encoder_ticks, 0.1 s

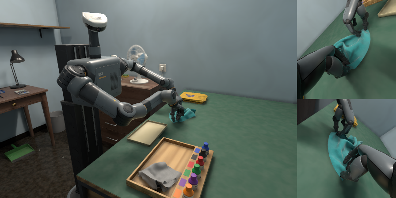R joints 57 0 -70 79 40 -57 21, 457 280 17, 0 0 -100, 39 92 0, 18, tips 17 22 124, 25 64 125, 6 49 125, -13 40 67. L joints -42 79 17 120 87 -36 -19, 408 447 16, 1 -1 -100, -90 43 -1, 0, tips 18 -44 121, 24 -58 124, 6 -55 123, -14 -43 57. Torso joints 595. Base. Camera 729 -789 536, -39 86 -33, 91 41 0
2694,2044,1247,2950,2504,1396,2285,18,17,22,124,25,64,125,6,49,125,-13,40,67,1565,2943,2247,3410,3035,1635,1833,0,18,-44,121,24,-58,124,6,-55,123,-14,-43,57,595,0,0,2048

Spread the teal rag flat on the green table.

2693,2042,1244,2942,2506,1399,2284,0,19,44,119,24,54,122,6,42,120,-13,40,64,1571,2946,2237,3403,3037,1634,1829,0,19,-52,117,23,-49,121,6,-49,121,-13,-42,56,595,0,0,2048
